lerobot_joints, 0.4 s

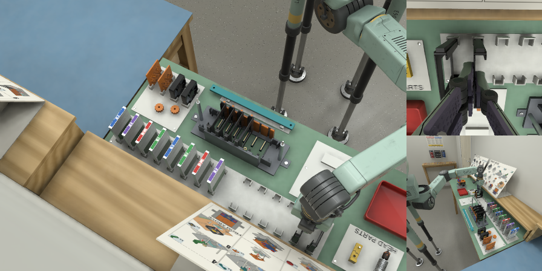R joints -55 101 80 88 79 100 153, 767 91 84, 0 0 -100, -14 -99 0, 1. Torso joints 594. Base. Camera 1029 35 1146, -33 -22 -92, -39 92 -9
{"j1.pos": -54.8, "j2.pos": 100.7, "j3.pos": 80.2, "j4.pos": 88.2, "j5.pos": 79.3, "j6.pos": 99.8, "j7.pos": 152.9, "grip.pos": 1, "t1.pos": 594.4, "forward.pos": 0.0, "left.pos": 0.0, "turn_left.pos": 0.0}

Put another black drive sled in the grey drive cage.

{"j1.pos": -54.3, "j2.pos": 102.4, "j3.pos": 78.7, "j4.pos": 87.3, "j5.pos": 77.7, "j6.pos": 101.5, "j7.pos": 152.8, "grip.pos": 0, "t1.pos": 594.5, "forward.pos": -0.1, "left.pos": 0.0, "turn_left.pos": 0.0}
